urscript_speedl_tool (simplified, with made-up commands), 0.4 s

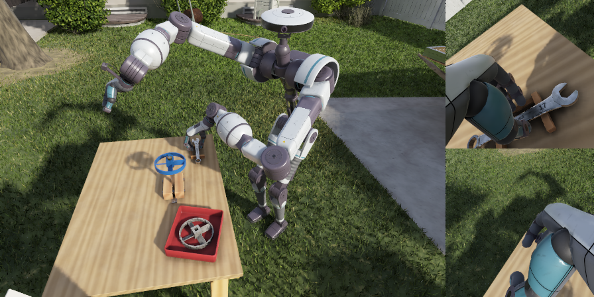R -507 543 1023, -47 82 -33, -41 13 90, 30, tips 24 23 135, 24 93 137, 9 54 93. L -145 875 1214, 0 100 1, 99 0 15, 27, tips 21 -34 154, 30 -82 154, 6 -82 154. Base. Camera 1786, 0 59 81, 100 -1 0

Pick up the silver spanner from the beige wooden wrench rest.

right: speedl(in_tool([0.000, 0.000, 0.000, 0.00, 0.00, 0.00]), a=5)
right: rq_move(188)
right: set_thumb([0.000, 0.000, 0.000])
right: set_index([0.000, 0.000, 0.000])
right: set_middle([0.000, 0.000, 0.000])
left: speedl(in_tool([-0.002, 0.001, 0.018, 0.00, 0.00, 0.00]), a=5)
left: rq_move(197)
left: set_thumb([0.000, -0.004, -0.001])
left: set_index([0.000, 0.000, 0.000])
left: set_middle([0.000, 0.000, 0.000])
set_base([0.000, 0.000, 0.000])
